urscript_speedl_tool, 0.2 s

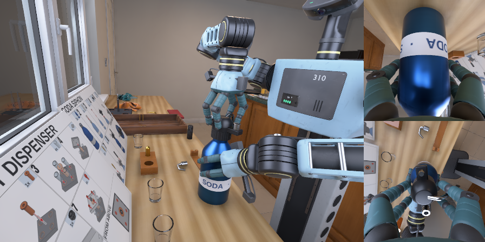R 124 147 484, 0 100 0, 84 0 54, 53, tips 18 -34 131, 19 34 130, -19 34 131, -19 -35 131. L 125 283 478, -30 57 77, -94 -1 -35, 84, tips 19 49 132, 19 -51 132, -19 -51 132, -19 51 132. Base. Camera 1253, 2 31 95, 100 -7 0

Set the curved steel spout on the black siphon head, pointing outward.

speedl(in_tool([0.002, 0.003, -0.099, 0.00, 0.00, 0.00]), a=5) # right
rq_move(134) # right
set_thumb([0.000, 0.000, 0.000]) # right
set_index([0.000, 0.000, 0.000]) # right
set_middle([0.000, 0.000, 0.000]) # right
set_ring([0.000, 0.000, 0.000]) # right
speedl(in_tool([0.000, 0.000, 0.000, 0.00, 0.00, 0.00]), a=5) # left
rq_move(97) # left
set_thumb([0.000, 0.000, 0.000]) # left
set_index([0.000, 0.000, 0.000]) # left
set_middle([0.000, 0.000, 0.000]) # left
set_ring([0.000, 0.000, 0.000]) # left
set_base([0.000, 0.000, 0.00])
